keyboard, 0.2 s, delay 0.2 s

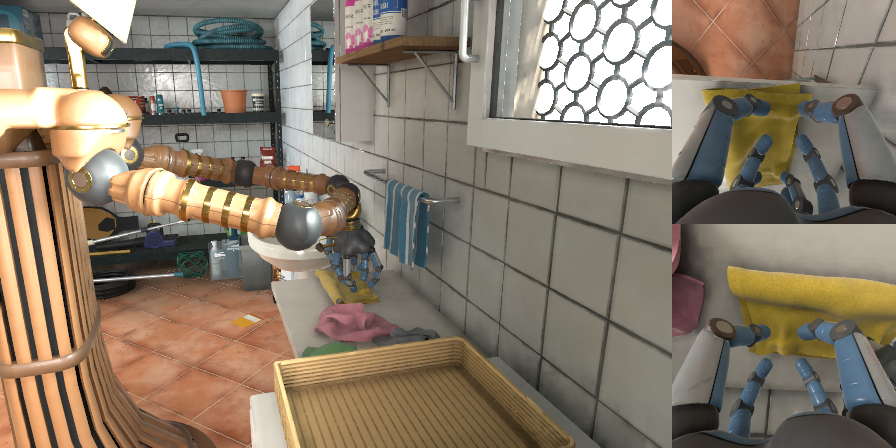R 65 561 1434, 13 99 5, 42 -10 90, 60, tips 0 -40 179, 40 0 179, 0 40 179, -40 0 178. L 39 560 1585, 12 99 5, 43 -10 90, 60, tips 0 40 179, 40 0 179, 0 -40 178, -40 0 179. Base. Camera 611, 0 25 97, 100 1 0

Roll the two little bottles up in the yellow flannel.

R> a7 r13 s3 k1 j2 L> a14 r12 s3 k1 j2
